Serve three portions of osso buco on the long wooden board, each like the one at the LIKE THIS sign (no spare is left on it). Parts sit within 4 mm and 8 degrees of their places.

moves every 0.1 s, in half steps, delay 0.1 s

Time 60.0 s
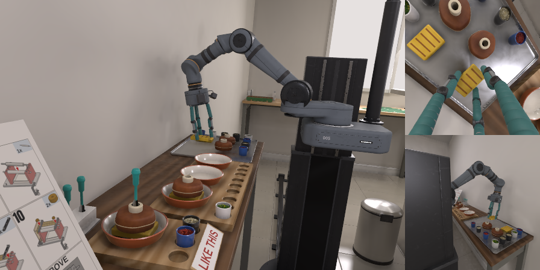C512 R506572567521598496595479477059e539474551

R502492392498500496500
R504492392
R501492388500500498500
R501494388500500496500
R501494390498500496500
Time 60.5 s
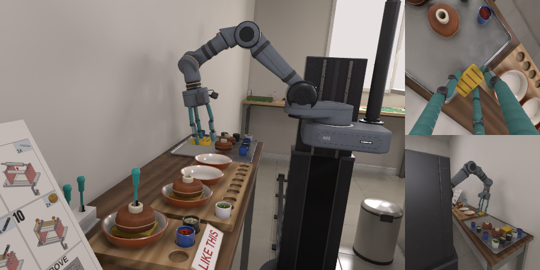C512 R506570536523597495594476477059e540470532

R502494392
R501492390498502498500
R501492388
R499494390498500496500
R499494390
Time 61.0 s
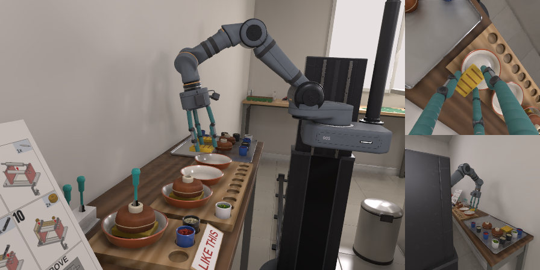C512 R506568506526596494593474476059e541471515

R501494390
R501494390498502498500
R501494390
R500500396498500498500
R501512418
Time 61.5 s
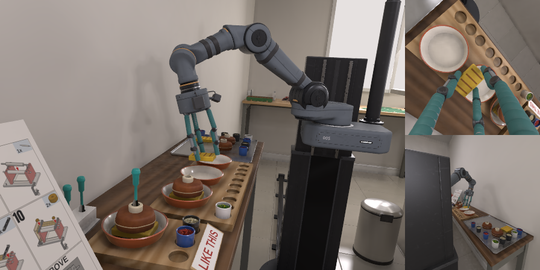C512 R507567476528596494593471476059e540476498

R501522446
R499516476
R498504496
hold
R500498502500500500500
